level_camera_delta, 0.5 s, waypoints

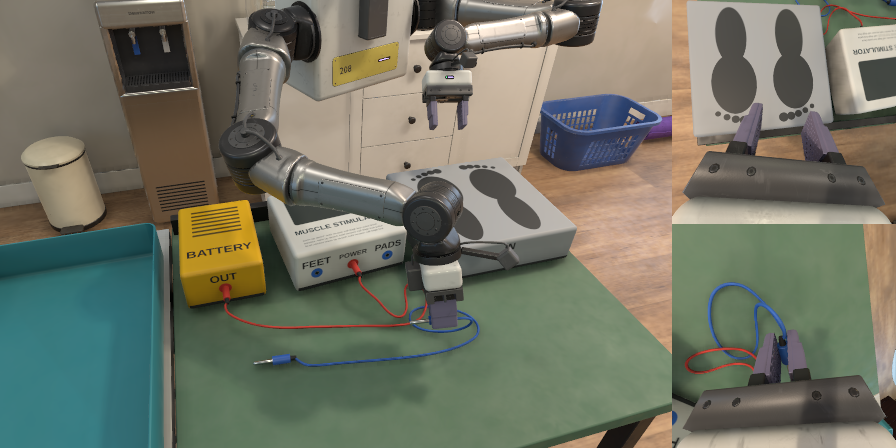R 168 582 521, 16 94 -29, -4 -29 -96, 12. L 237 466 954, 2 74 -67, -100 0 -3, 50. Base. Camera 657, 0 61 79, 100 0 0

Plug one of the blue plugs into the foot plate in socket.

R574503529516555498488 L500500500 B500500500
